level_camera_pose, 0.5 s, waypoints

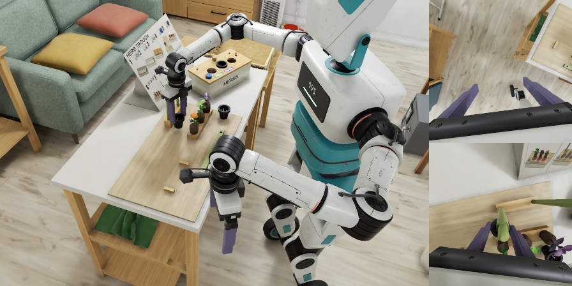R -114 988 1155, 0 100 0, 63 1 77, 54. L 46 786 506, 0 100 0, -22 0 98, 128. Base. Camera 1874, 3 70 71, 100 -4 0
R471747539500600500563501577054 L512697376500600500478500598128 B500500500

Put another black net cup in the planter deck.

R477729549500600500570500571044
